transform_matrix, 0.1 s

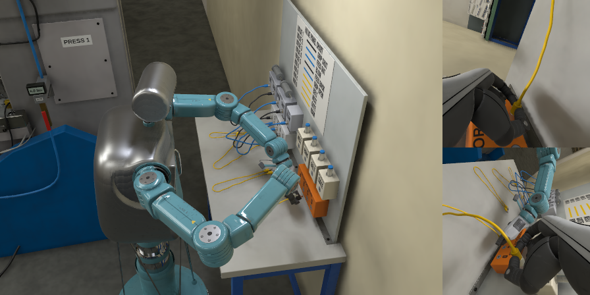R 513 -237 245, 40 0 -92, 1 100 1, 1, tips 17 35 105, 19 58 107, 6 45 63. L 594 -75 68, 44 -2 -90, 4 100 0, 2, tips 20 -35 107, 19 -58 107, 7 -46 62. Base. Camera 158 -1216 1245, 10 79 -61, 99 -14 -2
right matrix: -0.915 0.007 0.403 0.513 0.008 1.000 0.002 -0.237 -0.403 0.005 -0.915 0.245; gripper: 0.001; thumb: 0.017 0.035 0.105; index: 0.019 0.058 0.107; middle: 0.006 0.045 0.063
left matrix: -0.895 0.039 0.444 0.594 0.034 0.999 -0.018 -0.075 -0.444 -0.001 -0.896 0.068; gripper: 0.002; thumb: 0.020 -0.035 0.107; index: 0.019 -0.058 0.107; middle: 0.007 -0.046 0.062
base: 0.000 0.000 0.000

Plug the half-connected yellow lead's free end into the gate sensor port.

right matrix: -0.915 0.001 0.404 0.527 0.001 1.000 0.000 -0.246 -0.404 0.000 -0.915 0.245; gripper: 0.000; thumb: 0.019 0.051 0.097; index: 0.022 0.042 0.097
left matrix: -0.894 0.039 0.446 0.594 0.034 0.999 -0.019 -0.075 -0.446 -0.002 -0.895 0.069; gripper: 0.000; thumb: 0.020 -0.041 0.104; index: 0.020 -0.050 0.103
